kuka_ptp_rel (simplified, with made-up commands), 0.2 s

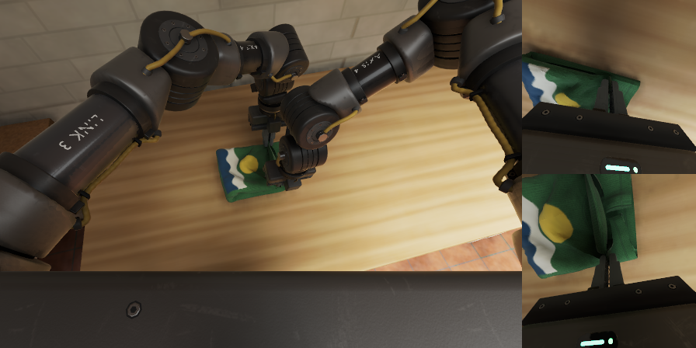R joints 96 4 -126 117 -52 -23 3, 427 -54 35, 20 12 -97, 24 -97 -7, 4. L joints 88 -18 -123 44 -70 26 -11, 562 -21 36, -12 4 -99, 24 -97 -7, 5. Torso joints 742. Base. Head 0 60. Camera 116 0 621, 50 0 -87, 0 -100 0

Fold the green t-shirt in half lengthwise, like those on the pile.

R: PTP_REL {A1 0.03, A2 -0.14, A3 0.07, A4 -0.10, A5 -0.06, A6 0.10, A7 0.09}
R: GRIP(4.2)
L: PTP_REL {A1 0.06, A2 0.48, A3 0.32, A4 0.71, A5 0.02, A6 -0.43, A7 0.15}
L: GRIP(4.5)
